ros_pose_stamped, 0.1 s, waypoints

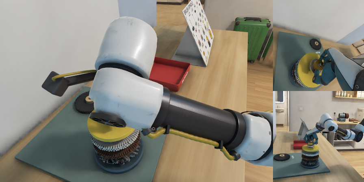R 570 -356 952, 0 0 -100, 48 -88 0, 20, tips 17 22 107, 17 70 108, 7 44 66, -10 40 59, -21 40 54. Base. Camera 484 -56 1250, 6 -78 -62, -100 -2 -6
pose: {position: {x: 0.5699, y: -0.3556, z: 0.9517}, orientation: {x: -0.969, y: -0.246, z: 0.000, w: 0.002}}
gripper: {position: 0.0195}
thumb: {thumb_x: 0.0167, thumb_y: 0.0223, thumb_z: 0.1068}
index: {index_x: 0.0174, index_y: 0.0699, index_z: 0.1077}
middle: {middle_x: 0.0065, middle_y: 0.0438, middle_z: 0.0664}
ring: {ring_x: -0.0097, ring_y: 0.0402, ring_z: 0.0593}
little: {little_x: -0.0212, little_y: 0.0401, little_z: 0.0536}
base: {forward: 0.0000, left: 0.0000, turn_left: 0.000}

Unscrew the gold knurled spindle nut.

pose: {position: {x: 0.5697, y: -0.3554, z: 0.9512}, orientation: {x: -0.923, y: -0.384, z: 0.001, w: 0.002}}
gripper: {position: 0.0052}
thumb: {thumb_x: 0.0174, thumb_y: 0.0318, thumb_z: 0.1042}
index: {index_x: 0.0189, index_y: 0.0600, index_z: 0.1042}
middle: {middle_x: 0.0065, middle_y: 0.0437, middle_z: 0.0648}
ring: {ring_x: -0.0098, ring_y: 0.0407, ring_z: 0.0575}
little: {little_x: -0.0210, little_y: 0.0406, little_z: 0.0526}
base: {forward: -0.0002, left: 0.0003, turn_left: 0.000}
